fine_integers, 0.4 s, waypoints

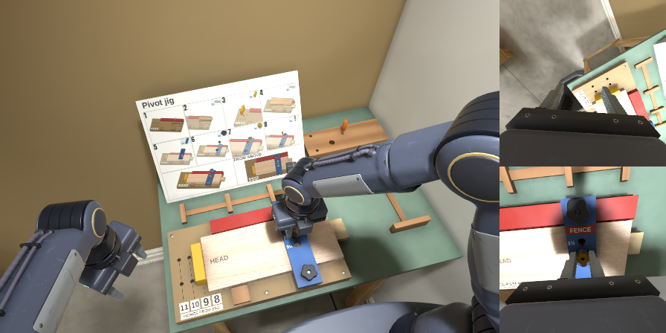R 372 28 945, 0 1 -100, 0 -100 -1, 23. L 330 394 1040, 0 0 -100, 81 -59 0, 73. Base. Camera 81 177 1673, 57 -10 -82, -23 -97 -4
37221,2763,94456,-31326,-78,-3,2263,32953,39353,103991,27944,14289,-25,7270,0,0,0

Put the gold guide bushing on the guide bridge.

36968,2761,94266,-31374,-69,27,0,32952,39340,104006,27947,14289,-25,7270,5,-2,-1
